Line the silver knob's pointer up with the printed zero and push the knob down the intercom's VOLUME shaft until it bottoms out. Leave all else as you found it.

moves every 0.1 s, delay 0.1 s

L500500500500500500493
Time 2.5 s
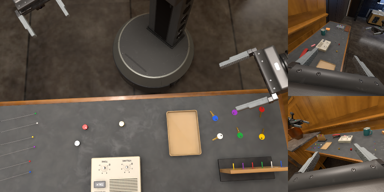C575 R428675350554519418416507446110e379704450 L554653295413542475476507597110e647655360

L498501495
L495503487500500500486
L485509477501498500500
L472516469502494499492
L461520469503489498500
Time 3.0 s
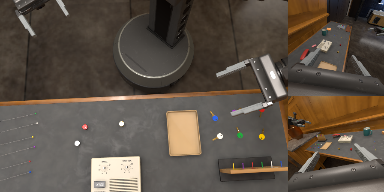C575 R429675350554519418416507446110e379704450 L550655288413543474474506596089e645654356

L455523474505485497493
L452524480505483497500
L450525484505482497493
L450525487506482497500
L450526489506482497493
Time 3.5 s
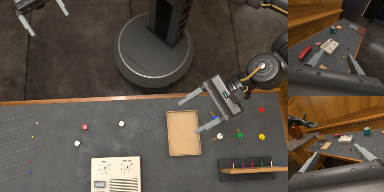C575 R428675350554519418416507446110e379704450 L527668276425550457450500587074e636650333

L449526490506481497500
L449526492505482497493
Re500500500 L449526494505482497500e413499438
L448526495505482497493e403487447
L449525496505482497500e403470461
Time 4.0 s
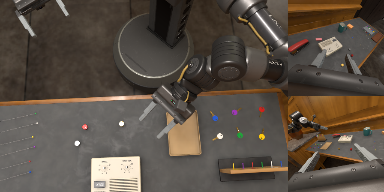C575 R429675350554519418416507446110e379704450 L502682272443559443426494567054e604650300

L451525497505483497500e405459476
L452525497505482497492e404454488
L453525497505482497500e404459499
L451527498506482496495e404466508
L451528498506482496500e407473517
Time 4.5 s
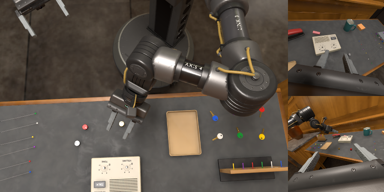C575 R428675350554519418416507446110e379704450 L477695269465567435409493542040e557633288

L452529499506482497500e411479525
L452529499505482497500e415486532
L453529499506482497500e421501534
L453530499506482497500e429517533
L456532499506482498500
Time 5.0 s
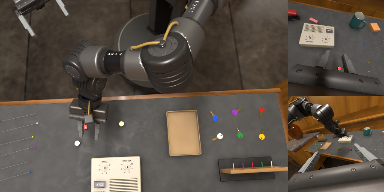C575 R428675350554519418416507446110e379704450 L453710268490575435401496511040e513625299

L460533498506482497500
L470529498505484498500
L482521499503489499500
L493512499502494500500
L499505499
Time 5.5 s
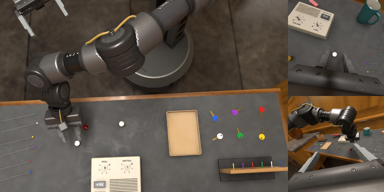C575 R428675350554519418416507446110e379704450 L438724267509581441401500486040e487642314

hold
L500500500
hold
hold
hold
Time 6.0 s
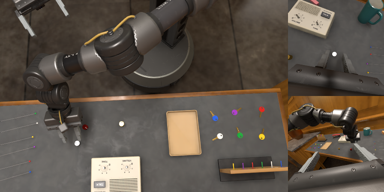C575 R428675350554519418416507446110e379704450 L437724267509581442401500485040e485643316

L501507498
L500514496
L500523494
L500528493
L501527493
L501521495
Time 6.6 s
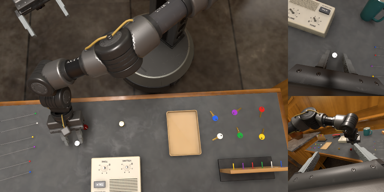C575 R428675350554519418416507446110e379704450 L438733265509581442401500484040e484650316

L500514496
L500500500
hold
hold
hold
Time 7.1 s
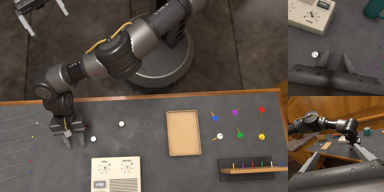C575 R428675350554519418416507446110e379704450 L438737264509581442401500485040e484654316

L500499501
hold
L502492503
L504482506
L516479510
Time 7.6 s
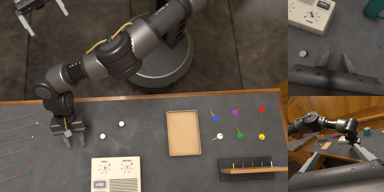C575 R428675350554519418416507446110e379704450 L438736264509581442401500485040e484653316

L533484512
L538501508
L532520501
L520528497
L509522496
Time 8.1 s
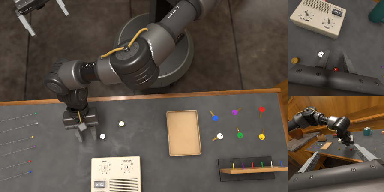C575 R429675350554519418416507446110e379704450 L451733268508581442401499485040e496646306

L503511498
hold
hold
hold
L502509499
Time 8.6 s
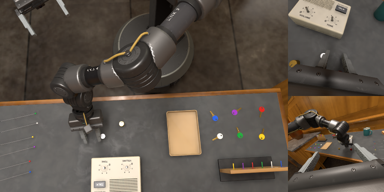C575 R428675351554519418416507446110e379704450 L453737267509580441401500485040e496648305

hold
hold
L502497498
L503485499
L509478503e511478494
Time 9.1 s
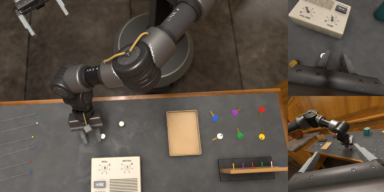C575 R428675351554519418416507446110e379704450 L453737267510581442401501485040e496648305

L516480512e511475495
L520490514e508479497
L518500512
L511504506
hold
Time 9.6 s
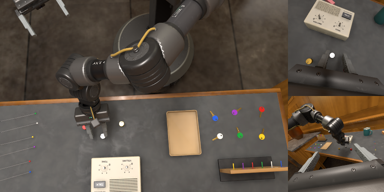C575 R428675351554519418416507446110e379704450 L460730272509581442401500485040e501639303

hold
L500500501
hold
hold
L500500500
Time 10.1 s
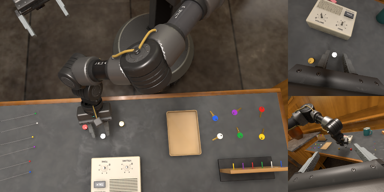C575 R428675350554519418416507446110e379704450 L461731272509581442401500485040e502639302

L500502500
L501505499
L502510498
L502514496
L501515495
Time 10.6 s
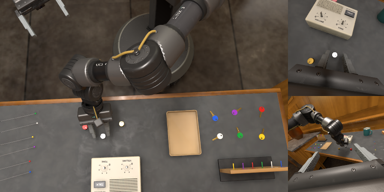C575 R428675350554519418416507446110e379704450 L462733272509581442401500485040e502640302

L501513496
L501510498
L500506498
L500503499
hold
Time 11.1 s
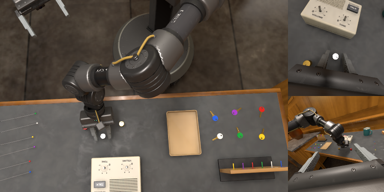C575 R428675350554519418416507446110e379704450 L462739270509581442401500484040e502645302

hold
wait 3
L500500500500500500460
hold
hold
hold
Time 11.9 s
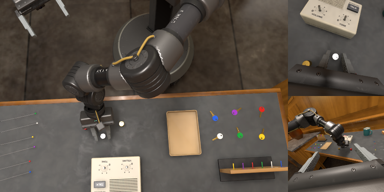C575 R428675350554519418416507446110e379704450 L462739270509581442401500485029e502645302

hold
hold
L500494500500501500500
L500484500500503500500
L501471499500508500500
L502461497500514500500
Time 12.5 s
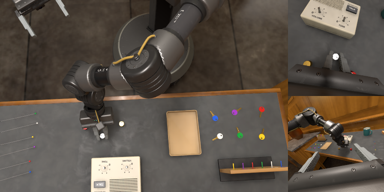C575 R428675350554519418416507446110e379704450 L462737270508581442401500486019e503643301

L503460495500518500500
L505470493500519500500e534471489
L506483492500520500500e535481488
L506493491500520500500e541497483
L507499491501520500500e545508481
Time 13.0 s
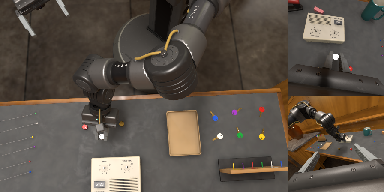C575 R428675350554519418416507446110e379704450 L464721267491581442401500516019e517629296

L508501491501520500500e544508484
L507500491500520500500e543506487
L506499492500520500500e545511488
L506500492500520500500e546517489
L507500491500520501500e544514492
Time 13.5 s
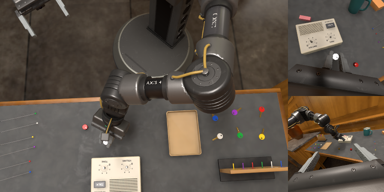C575 R428675350554519418416507446110e379703450 L467721263472581449413500549019e539633289

L507500491500520501500e540507496
L507500492500520500500
L507500492500521500500
L507500492500521500500
L508500492500520500500
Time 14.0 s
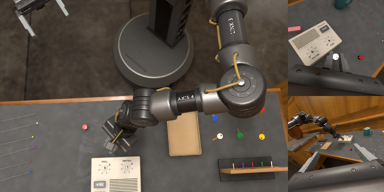C575 R428675350554519418416507446110e379704450 L470721259456581462435500576019e558637287

L507500492500520500500
L507499492500520500500
L507500492500520500500e514511500
L507500492500520500500e510510500
L508500492500520500500e504505500
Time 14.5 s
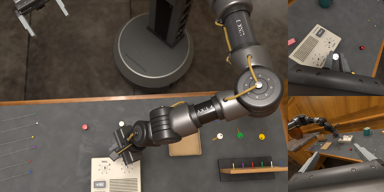C575 R428675350554519418416507446110e379704450 L474721255445581480466500594019e567641287

L508500492500520500500
L507499492500520500500
L507500493500520500500
L507500492500520500500
L508500492500520500500
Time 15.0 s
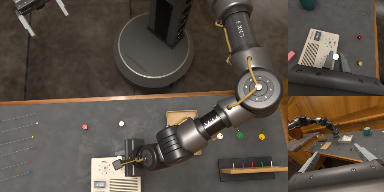C575 R428675350554519418416507446110e379704450 L478721251441581500500500600019e567642287

L508500492500520500500
L508500492500520500500
L508501492500520499500e470507498
L507503493500519499500
L505506496501519500500
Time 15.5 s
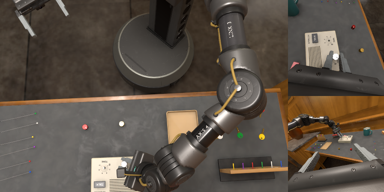C575 R428675350554519418416507446110e379704450 L482721246445581520535501594019e556643286

L503506497500516500500
L501505499500510500500
L501504501500505500500
L501504501
hold
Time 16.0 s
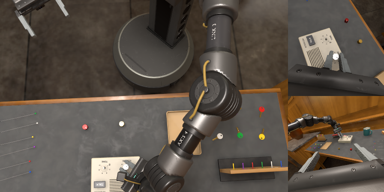C575 R428675350554519418416507446110e379704450 L484723245451581533556500583019e544646286

L500502500
hold
hold
hold
hold
hold
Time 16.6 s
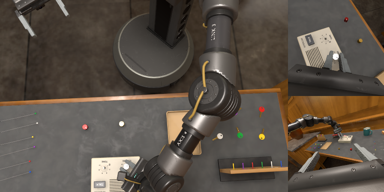C575 R428675350554519418416507446110e379704450 L484724245451581533556500583019e543647286

hold
L500500499
L500501499
L500503499
L500504500
L500503500
L500503500
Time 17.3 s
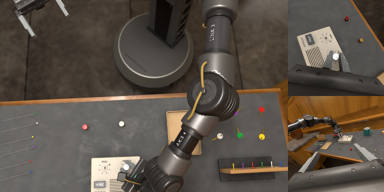C575 R428675350554519418416507446110e379704450 L484725245451581533556500583019e543648286

L500503500
L500503500
hold
hold
L500505500
L500508500
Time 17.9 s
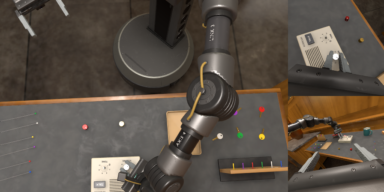C575 R428675350554519418416507446110e379704450 L484726245451581533556500583019e543649286

L500511500
L500511500
L500513500
L500513500
L500511500
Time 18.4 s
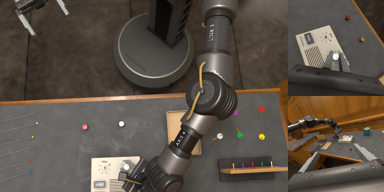C575 R429675351554519418416507446110e379704450 L484728245450580532556501583019e542650286

hold
hold
L500505500
L500501500
L500500500
L500499500
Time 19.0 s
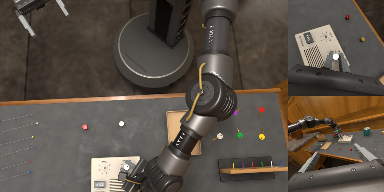C575 R428675350554519418416507446110e379704450 L484728245451581533556500583019e542650286

hold
hold
hold
L500498500
hold
L500497500
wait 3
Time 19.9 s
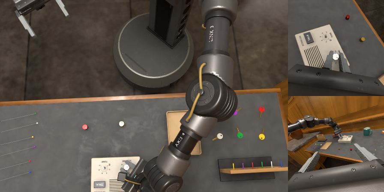C575 R428675350554519418416507446110e379703450 L484728245451581533556500583019e542650286

L500499500500500500515
hold
hold
hold
L501496500500500500512
L503490499
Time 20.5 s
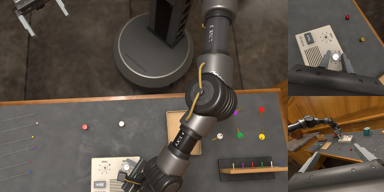C575 R428675350554519418416507446110e379704450 L484728245451581533556500583041e542649286

L506478496500500500512
L511465493
L514457490
L517455489
L516462490
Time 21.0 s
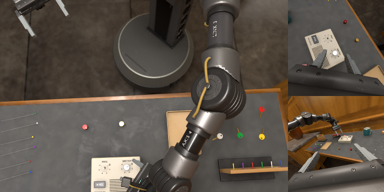C575 R428675350554519418416507446110e379704450 L489713241451581533556500583058e544641287

L512473492
L507485495500500500503
hold
hold
L500500501
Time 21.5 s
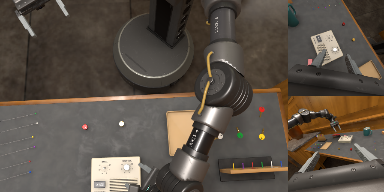C575 R428675350554519418416507446110e379704450 L493703238451581532556500583061e545635288

hold
hold
hold
L500500500
hold
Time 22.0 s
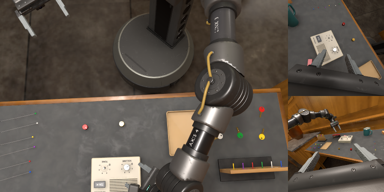C575 R428675350554519418416507446110e379704450 L493703239451581533556500583061e545635288

hold
hold
hold
hold
hold
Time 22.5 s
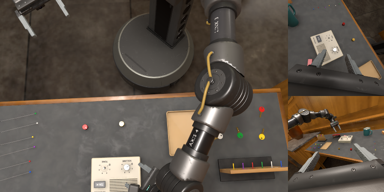C575 R428675350554519418416507446110e379704450 L493703239451581533556500583061e545635288

done
